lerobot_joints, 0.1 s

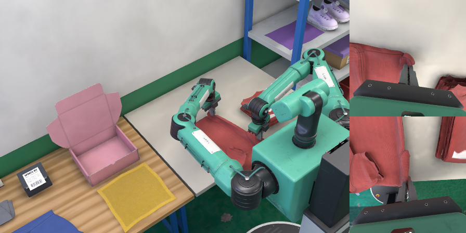R joints 95 37 -102 133 -93 88 -95, 389 -138 859, 1 -13 -99, 18 -97 13, 5. L joints 91 1 -104 58 103 -71 59, 693 -91 826, 1 -16 -99, 6 -98 16, 3. Torso joints 541. Base. Camera -503 830 2243, 63 -36 -69, -57 -82 -9
{"right_j1.pos": 95.5, "right_j2.pos": 36.9, "right_j3.pos": -102.1, "right_j4.pos": 133.1, "right_j5.pos": -92.8, "right_j6.pos": 88.2, "right_j7.pos": -94.6, "right_grip.pos": 5, "left_j1.pos": 90.8, "left_j2.pos": 0.8, "left_j3.pos": -103.5, "left_j4.pos": 58.2, "left_j5.pos": 102.9, "left_j6.pos": -70.8, "left_j7.pos": 58.5, "left_grip.pos": 2, "t1.pos": 541.3, "forward.pos": 0.0, "left.pos": 0.0, "turn_left.pos": 0.0}

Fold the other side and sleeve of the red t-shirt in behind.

{"right_j1.pos": 96.4, "right_j2.pos": 31.3, "right_j3.pos": -101.6, "right_j4.pos": 131.0, "right_j5.pos": -90.2, "right_j6.pos": 91.3, "right_j7.pos": -88.4, "right_grip.pos": 6, "left_j1.pos": 90.2, "left_j2.pos": 4.4, "left_j3.pos": -101.7, "left_j4.pos": 61.6, "left_j5.pos": 103.4, "left_j6.pos": -68.3, "left_j7.pos": 57.9, "left_grip.pos": 0, "t1.pos": 541.0, "forward.pos": 0.0, "left.pos": 0.0, "turn_left.pos": 0.0}
